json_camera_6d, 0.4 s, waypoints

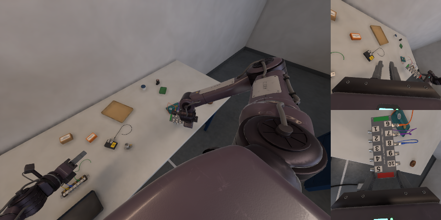R 167 66 808, 28 20 94, 22 -97 14, 60. L -389 211 580, 17 -36 92, 72 -59 -37, 20. Camera 846, 0 -63 -78
{"right": {"position": [0.167, 0.066, 0.808], "rotation": [-0.935, -0.162, 0.315, 0.215, -0.966, 0.141], "gripper": 0.060}, "left": {"position": [-0.389, 0.211, 0.580], "rotation": [-0.674, -0.722, -0.156, 0.718, -0.592, -0.367], "gripper": 0.020}}

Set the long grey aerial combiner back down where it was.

{"right": {"position": [0.063, 0.106, 0.860], "rotation": [-0.884, -0.294, 0.363, 0.372, -0.913, 0.166], "gripper": 0.050}, "left": {"position": [-0.390, 0.212, 0.579], "rotation": [-0.674, -0.722, -0.156, 0.718, -0.591, -0.368], "gripper": 0.020}}
